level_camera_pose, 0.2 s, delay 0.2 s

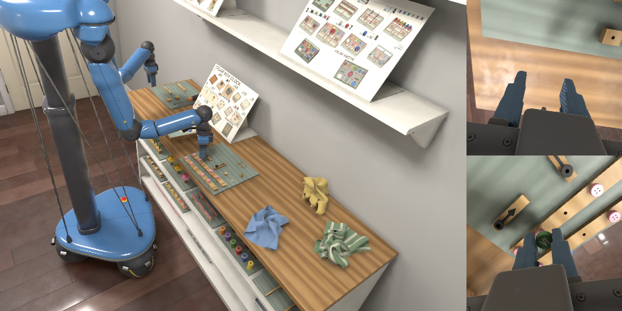R -52 993 1268, 0 100 0, 11 0 -99, 21. L -409 957 1889, 4 100 6, 55 3 -83, 44. Base. Camera 1862, 6 61 79, 100 -10 0
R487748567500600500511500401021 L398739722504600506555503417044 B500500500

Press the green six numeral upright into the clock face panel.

R474748588500600500506500400000
